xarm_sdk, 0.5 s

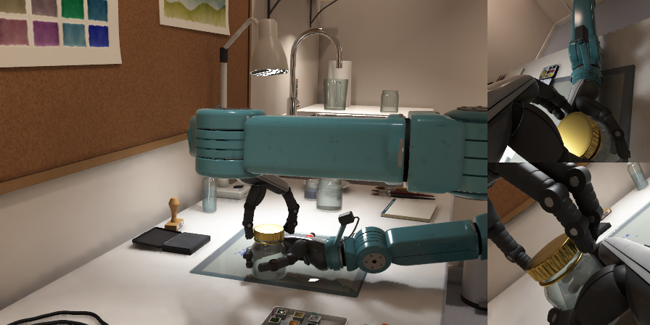R 574 299 37, -8 97 -21, 100 9 0, 34, tips 15 21 122, 21 73 124, 4 68 124. L 576 271 98, -1 -1 -100, -3 100 -1, 71, tips 15 -4 124, 21 -90 126, 4 -90 125. Camera -363 756 424, 89 -41 -18, -41 -91 1
right.set_servo_cartesian([574.1, 299.0, 36.7, 179.8, -78.0, 95.1])
right.set_gripper_position(303)
right.move_thumb(14.8, 21.5, 122.5)
right.move_index(21.2, 73.2, 123.9)
right.move_middle(4.2, 68.1, 124.2)
left.set_servo_cartesian([575.7, 271.1, 98.0, -179.7, -0.3, -178.5])
left.set_gripper_position(628)
left.move_thumb(15.3, -3.8, 124.3)
left.move_index(20.6, -89.7, 125.6)
left.move_middle(3.9, -89.7, 125.1)

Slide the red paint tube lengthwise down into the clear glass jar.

right.set_servo_cartesian([574.0, 299.0, 36.8, 179.6, -78.0, 95.3])
right.set_gripper_position(167)
right.move_thumb(18.5, 53.4, 113.5)
right.move_index(20.3, 55.9, 121.2)
right.move_middle(4.6, 55.0, 118.2)
left.set_servo_cartesian([575.4, 272.1, 98.9, -179.9, -0.3, -178.2])
left.set_gripper_position(331)
left.move_thumb(15.4, -19.5, 124.4)
left.move_index(21.6, -75.5, 125.7)
left.move_middle(3.9, -73.6, 125.2)
